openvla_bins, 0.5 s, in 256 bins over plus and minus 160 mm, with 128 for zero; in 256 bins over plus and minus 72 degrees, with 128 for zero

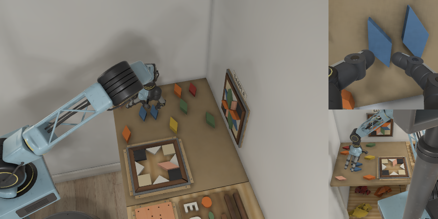R -62 -18 1756, 6 55 84, -98 -14 16, 24, tips 0 -25 176, 30 125 157, 0 22 178, -30 124 157. Base. Camera 1376, -4 -65 -76

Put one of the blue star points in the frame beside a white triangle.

128 138 140 128 128 128 41 128 128 128 128 128 128 128 128 128 128 128 128 128 128 128
